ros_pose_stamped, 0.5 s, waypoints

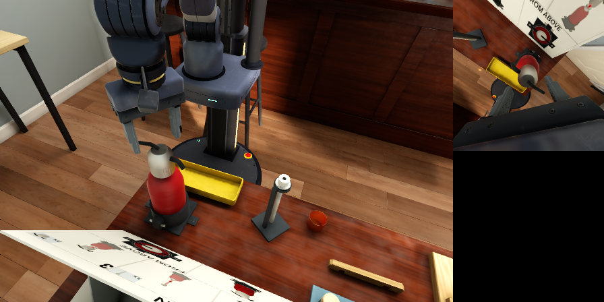R 599 156 253, 1 0 -100, 83 -56 1, 69. Camera 893 398 590, -67 -23 -71, -36 93 4
pose: {position: {x: 0.5988, y: 0.1562, z: 0.2531}, orientation: {x: 0.884, y: 0.467, z: 0.003, w: 0.002}}
gripper: {position: 0.0687}

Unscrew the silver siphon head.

pose: {position: {x: 0.5987, y: 0.1589, z: 0.1898}, orientation: {x: 0.887, y: 0.461, z: 0.006, w: 0.001}}
gripper: {position: 0.0612}
